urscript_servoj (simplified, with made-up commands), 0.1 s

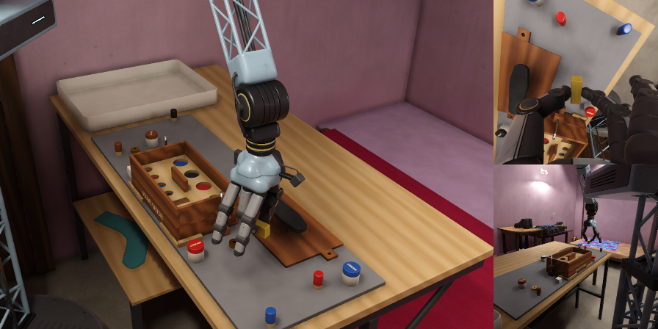R joints -23 69 -33 98 64 35 68, 725 -22 154, 0 0 -100, -46 -89 0, 15, tips 0 -19 176, 30 102 173, 0 19 178, -30 102 173. Torso joints 789. Camera 889 -1025 891, -16 85 -51, 98 20 2
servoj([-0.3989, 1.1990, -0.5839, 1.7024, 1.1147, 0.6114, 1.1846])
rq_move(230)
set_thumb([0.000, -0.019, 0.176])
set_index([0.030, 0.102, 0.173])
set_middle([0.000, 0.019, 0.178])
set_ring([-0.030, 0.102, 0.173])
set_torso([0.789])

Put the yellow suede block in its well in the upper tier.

servoj([-0.4145, 1.1176, -0.5175, 1.8278, 1.0944, 0.5264, 0.9565])
rq_move(255)
set_thumb([0.000, -0.010, 0.173])
set_index([0.030, 0.098, 0.175])
set_middle([0.000, 0.004, 0.172])
set_ring([-0.030, 0.098, 0.175])
